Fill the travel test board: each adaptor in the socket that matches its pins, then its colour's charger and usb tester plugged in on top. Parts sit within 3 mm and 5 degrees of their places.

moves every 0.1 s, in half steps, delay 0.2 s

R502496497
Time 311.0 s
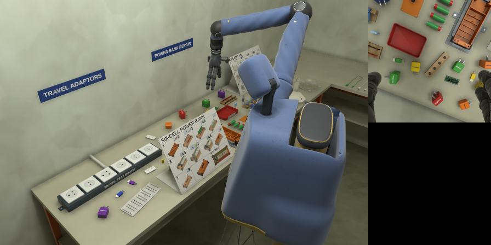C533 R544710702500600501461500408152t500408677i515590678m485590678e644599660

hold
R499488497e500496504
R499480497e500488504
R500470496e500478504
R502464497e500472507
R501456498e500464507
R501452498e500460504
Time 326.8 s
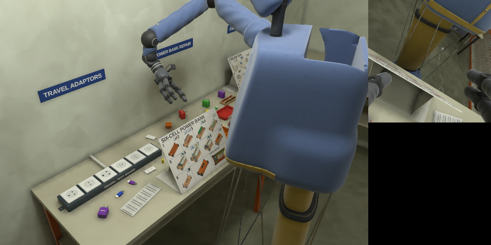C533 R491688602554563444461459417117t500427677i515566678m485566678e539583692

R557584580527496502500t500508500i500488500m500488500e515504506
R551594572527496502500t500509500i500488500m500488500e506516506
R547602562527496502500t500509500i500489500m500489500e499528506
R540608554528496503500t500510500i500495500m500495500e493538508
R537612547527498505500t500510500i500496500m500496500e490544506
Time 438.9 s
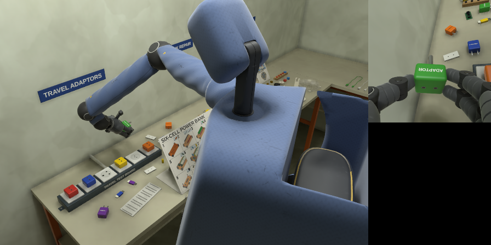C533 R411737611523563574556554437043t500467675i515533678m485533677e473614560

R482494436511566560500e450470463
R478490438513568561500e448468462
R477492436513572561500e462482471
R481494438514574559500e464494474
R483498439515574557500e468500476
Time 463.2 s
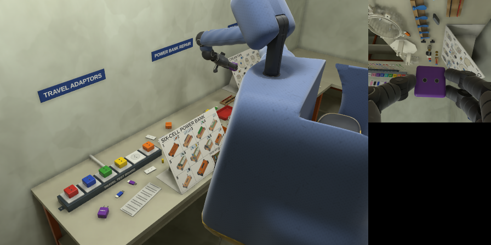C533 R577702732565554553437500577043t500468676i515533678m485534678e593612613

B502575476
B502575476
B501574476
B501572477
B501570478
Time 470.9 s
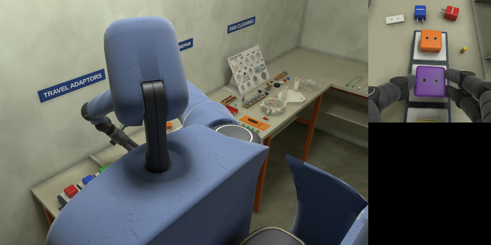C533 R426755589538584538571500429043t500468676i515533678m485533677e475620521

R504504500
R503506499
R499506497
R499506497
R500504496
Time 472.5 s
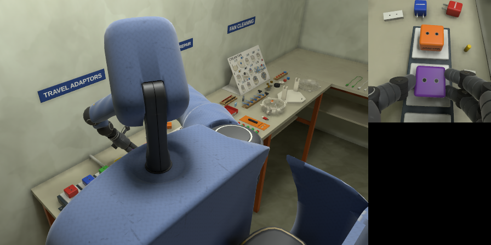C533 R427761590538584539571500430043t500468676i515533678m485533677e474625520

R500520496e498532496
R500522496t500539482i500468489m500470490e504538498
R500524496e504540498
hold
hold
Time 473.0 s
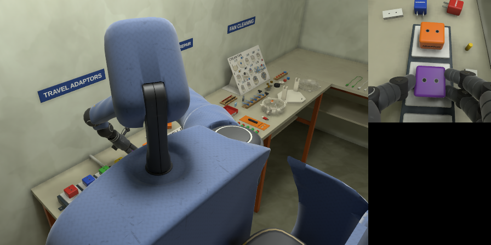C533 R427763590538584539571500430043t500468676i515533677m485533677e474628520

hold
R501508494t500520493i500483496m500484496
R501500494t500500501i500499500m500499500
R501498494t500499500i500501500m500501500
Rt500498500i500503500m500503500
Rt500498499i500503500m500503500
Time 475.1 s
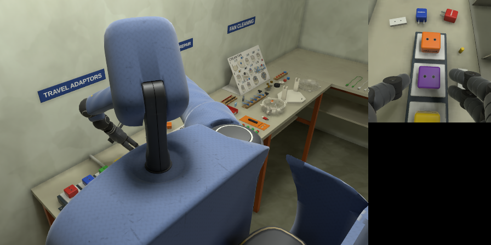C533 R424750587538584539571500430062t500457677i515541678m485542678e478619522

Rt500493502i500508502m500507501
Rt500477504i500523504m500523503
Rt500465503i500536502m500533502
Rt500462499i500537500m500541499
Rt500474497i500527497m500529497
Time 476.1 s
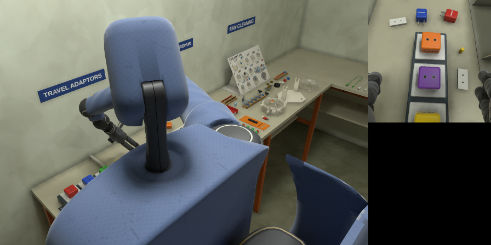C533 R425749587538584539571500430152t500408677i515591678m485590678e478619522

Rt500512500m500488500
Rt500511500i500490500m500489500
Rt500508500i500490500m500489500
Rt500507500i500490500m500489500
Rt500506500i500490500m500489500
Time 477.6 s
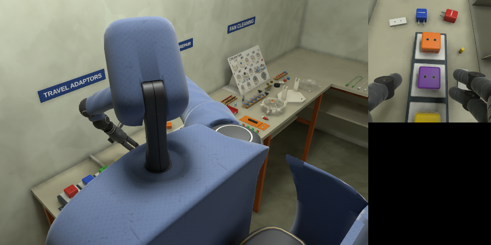C533 R425749587538584539571500430073t500445677i515543673m485540670e478619522

Rt500512488i500497495
Rt500512491i500497498m500497498
Rt500513500i500490495m500491497
Rt500499500i500500499m500501500
Rt500501497i500500499m500500499
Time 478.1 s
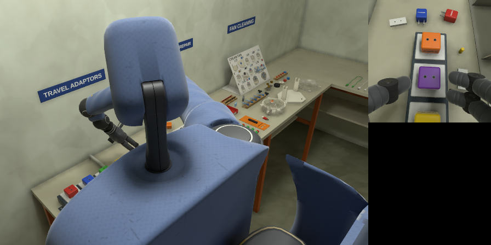C533 R425749587538584539571500430050t500463667i515536665m485535664e478619522

Rt500506495i500496499m500496499
Rt500497498i500502500m500503500
Rt500497497
Rm500505501
Rt500498498
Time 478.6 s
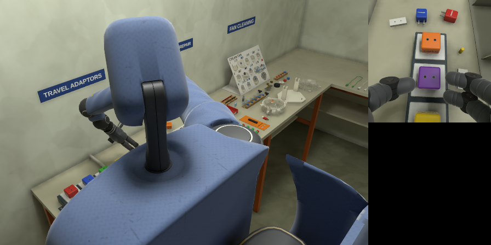C533 R425749587538584539571500430050t500463663i515535663m485536663e478619522

R504496498
R519498507502504504500
R538500518504512509500
R562502532506528522500
R580502542509544533500
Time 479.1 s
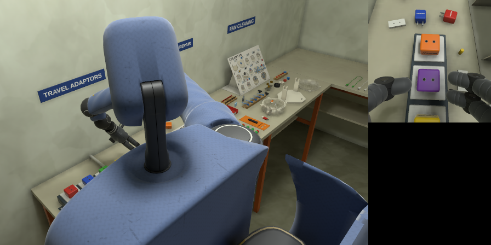C533 R428750589537585539568503427053t500462662i515536664m485537664e482619523

R595504551511560541500
R596506549511570548500e631514519
R596506549510578550500e632522512
R593506547506582550500e628526503
R591510546502584548500
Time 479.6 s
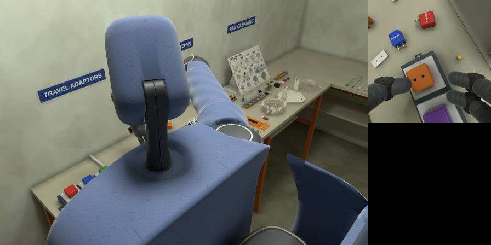C533 R451752603522593529514527405053t500461662i515536664m485537664e515621530

R591508551499586546500
R593520550495584544500
R595524551493580540500
R589534545491570532500
R579540539490558524500
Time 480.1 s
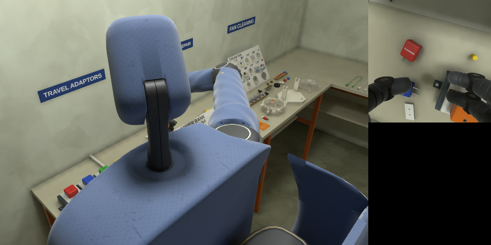C533 R477758618500599516430511429053t500461662i515536664m485537664e542630528

R547542523494536515500
R520538509498518508500
R503526499500508504500
R502512497
hold
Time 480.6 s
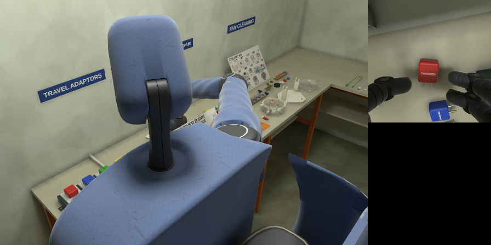C533 R486768623493599511415500448053t500461662i515536664m485537664e544639527

R500498496
hold
hold
hold
hold
hold
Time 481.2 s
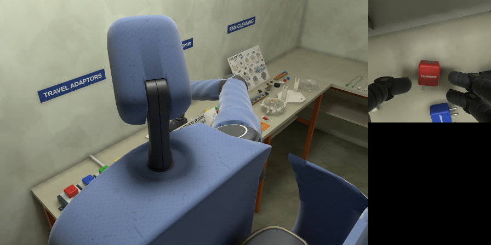C533 R486769623493599512415500448053t500461662i515536664m485537664e544639527

R500494496
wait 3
R502514497
R504532498
R505540496
R502536497e465526500
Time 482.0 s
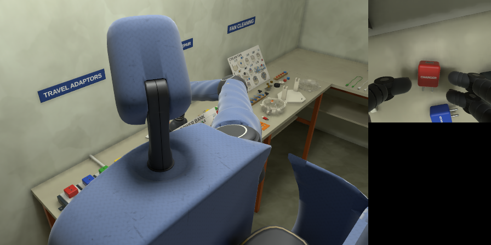C533 R486774623493599512415500448053t500461662i515536664m485537664e543641526

R500526496
R500516496
R502506497
R500502496
hold
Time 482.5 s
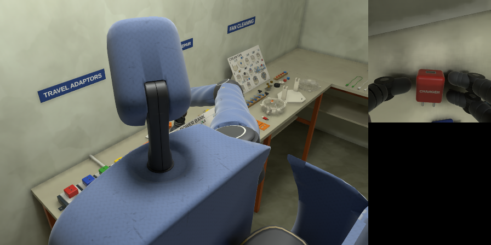C533 R486780623493599512415500448053t500461662i515536664m485537664e540645526

R500498496
hold
R500496496500502500500
hold
hold
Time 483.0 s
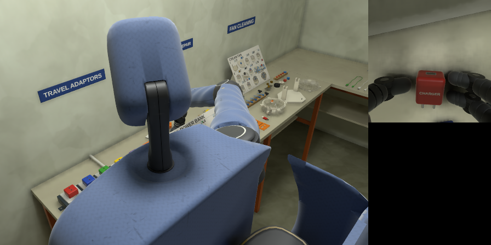C533 R486780623493599512414500449053t500461662i515536664m485537664e540645526

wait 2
Rt500506496i500496496m500495496
hold
Ri500496497
Rt500501499i500496499m500497499
Ri500495500m500495500
Rt500501500i500495500
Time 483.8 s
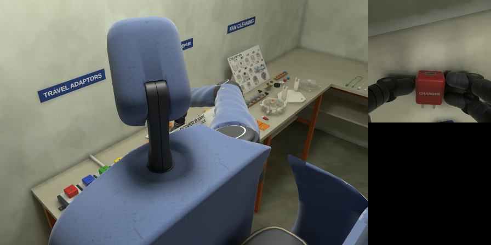C533 R486780623493599512414500449043t500467658i515532660m485532660e540645526

Rt500496502i500495500m500495500
Ri500495500m500495500
Ri500495500m500495500
Ri500495500m500495500
Ri500495500m500495500
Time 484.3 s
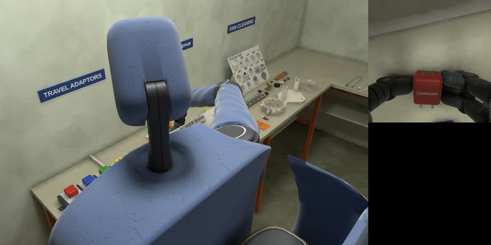C533 R486780623493599512414500449039t500463660i515525660m485525660e540645526

Ri500499500m500499500
Rt500511496i500494497m500494497
Rt500521491i500488493m500487493
Rt500528487i500481490m500481490
Rt500525488
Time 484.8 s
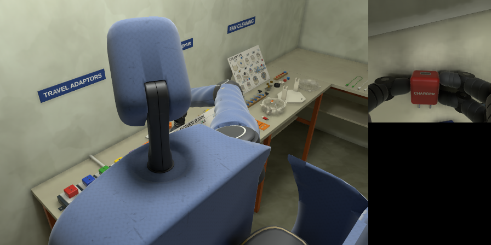C533 R486780623493599512414500449035t500465659i515522659m485522660e540645526

Rt500524488
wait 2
R500474496
R500452496
R493426491499502502500
R479412481498502503500
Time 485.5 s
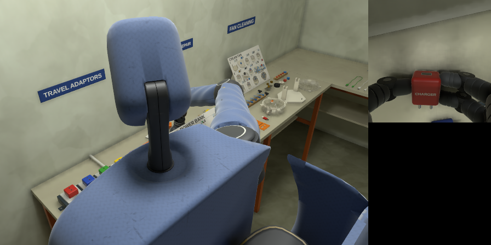C533 R486776623493599512414500449033t500467659i515522659m485522659e542642526

R457406463495504504500
R435412448493506505500
R417426435490508508500
R410440429489510507500e484484504
R407456425488512509500e478492506
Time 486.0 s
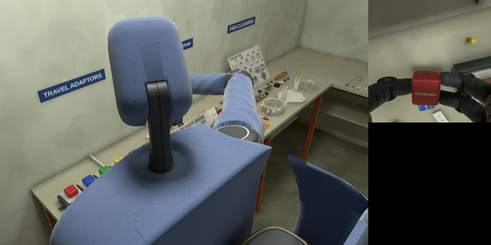C533 R474755613489599509412494453033t500467659i515522659m485522659e550633527

R402468422485512510500e469502505
R402478422484512511500e467512504
R399482422483514513500e468516502
R400486421479518516500e467518504
R403490420478518515500
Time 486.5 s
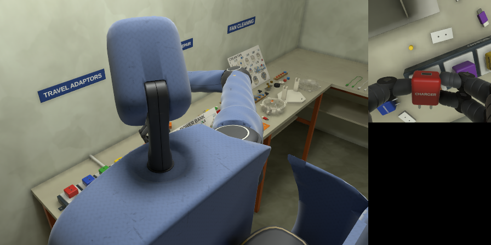C533 R449747593480598499408481465033t500467659i515522659m485522659e547632527

R401490419475520515500
R400490421472522516500
R402490422469522517500
R402492422465524516500
R404494423462526517500e460546497
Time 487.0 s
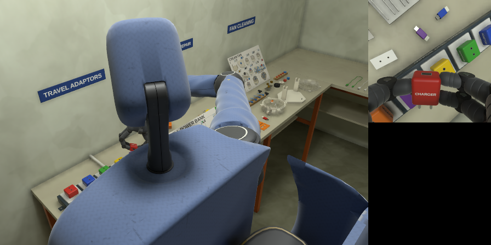C533 R421745570464591480408462492033t500467659i515522659m485522659e540638527

R406492424458526517500e463548492
R406492424453526517500e457554491
R407494425449526516500e453562489
R406496427445526514500
R409496426442524512500
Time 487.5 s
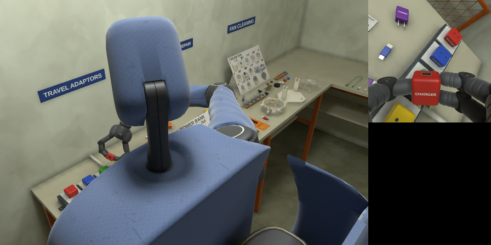C533 R398743552448575459414455526033t500467659i515522659m485522659e530650526

R410496429438522510500
R410498429435520508500
R411500427433518507500
R411502427434514505500
R418506434441510505500
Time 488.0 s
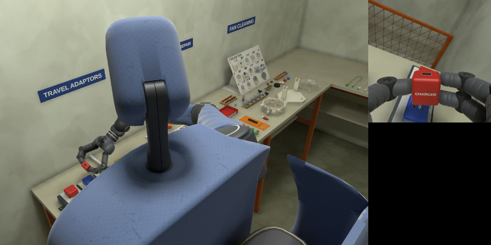C533 R372742531433537435426480564033t500467659i515522659m485522659e514671518

R430512441451506504500
R458522461468502502500e420524474
R482528480483500502500e437504484
R497522494493502500500
R500512493
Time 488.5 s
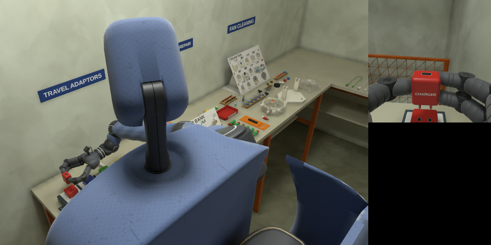C533 R359747522431514429428501570033t500467659i515522659m485522659e496682510

R500504496
hold
hold
hold
R501496494i500481490m500480490
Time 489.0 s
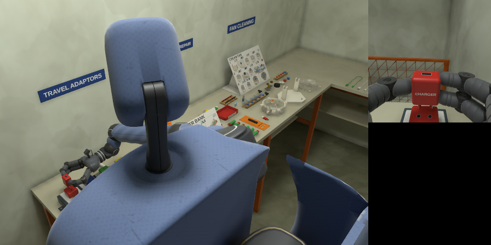C533 R359748522431514429429501570033t500467659i515522659m485522659e494683509

hold
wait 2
R500498496
R502500497
R505502496
R505504496500498500500
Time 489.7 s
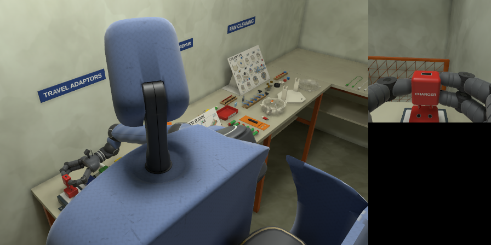C533 R359749522431514429429501570033t500467659i515522659m485522659e494683509

R505504496
R502502497
R502504497
R500504496
R500506496
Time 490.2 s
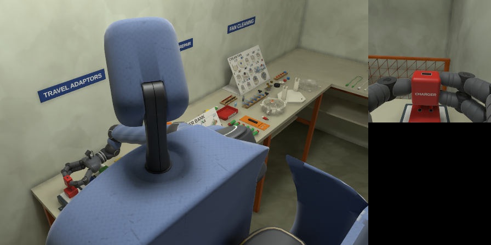C533 R360751522431514429428501570033t500467659i515522659m485522659e492682509

R501506494
R501504494
hold
hold
hold
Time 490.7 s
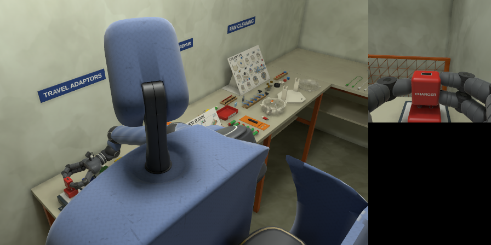C533 R360753522431514429428501570033t500467659i515522659m485522659e490682509

hold
R502502497
R502508497
R501514494
R501516494
R501518494
R503516495
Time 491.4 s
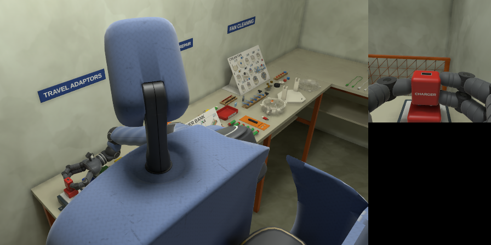C533 R360755522431514429428501570033t500466659i515522659m485522659e488682508

R504518493
R504518493
hold
hold
R503504495t500518492i500486493m500485493
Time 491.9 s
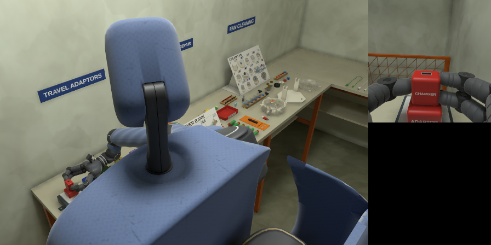C533 R360757522431514429428501570033t500466659i515522659m485522659e486682507

R503498495t500507497i500495498m500495498
R503498495t500499501i500501500m500501500
Rt500499503i500502500m500502500
Rt500498506i500503500m500503500
R502496492t500498507i500504500m500504500
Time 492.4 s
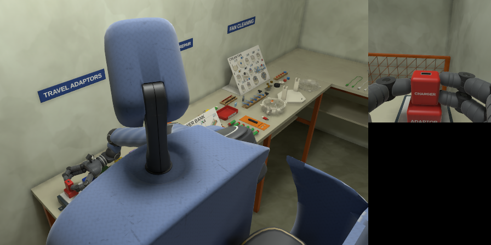C533 R360757523431514429428501570037t500464660i515523659m485523660e487682508

Rt500493509i500514503m500513503
Rt500496505i500512504
Rt500499499i500509503m500509503
Rt500503494m500503501
R501498494t500504492
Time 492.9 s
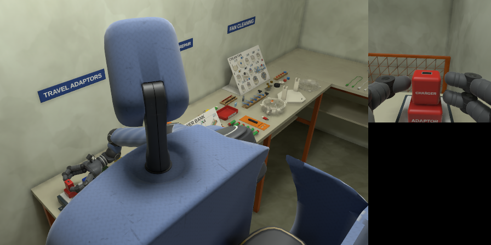C533 R360757522431514429428501570055t500459669i515536663m485536663e487682508

R501498491
Rt500501497
hold
hold
R508482502
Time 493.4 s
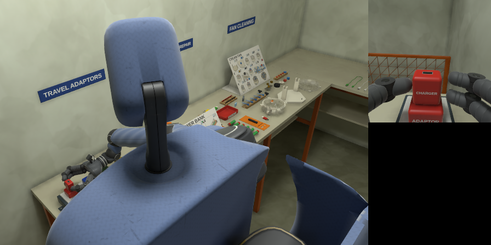C533 R360757522431514429428501570052t500462661i515536663m485537663e487683508

R517464510
R522442518
R522426522
R512404523
R502390520
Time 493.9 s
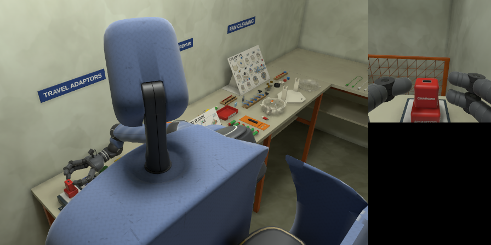C533 R364746527431514429428501570052t500462662i515536663m485537663e495679511

R493380517
R485380517
R481378521
R479382525
R475386531e460424521
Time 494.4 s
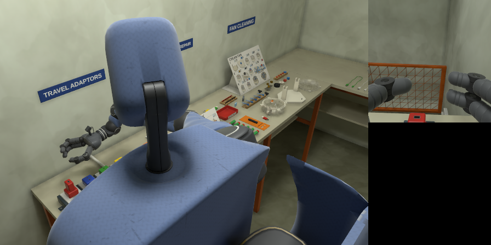C533 R362717533431514429428501570052t500462662i515536663m485537663e500670517

R469390537e453408521
R468406539e442406517
R469424537
R473440530
R478452522
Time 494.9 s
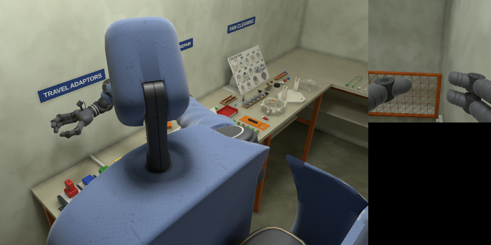C533 R353690545431514429428501570052t500462662i515536663m485537663e490650521

R490474508
hold
hold
R502496492
hold
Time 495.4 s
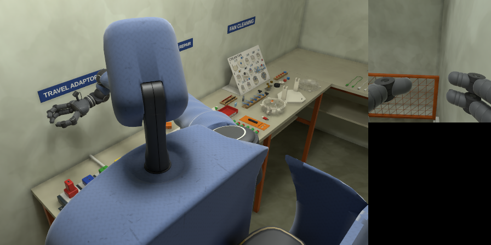C533 R351686548431514429428501570052t500462662i515536663m485537663e484643521

B500498500
B500494500
B500490500
B500486500
B500481500
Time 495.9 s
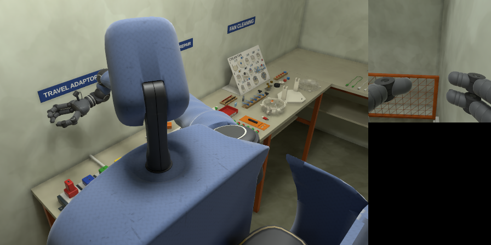C533 R352686549431514429428501570052t500462662i515536663m485537663e486643523

B500476500
B500473500
B500469500
B500465500
B500462500
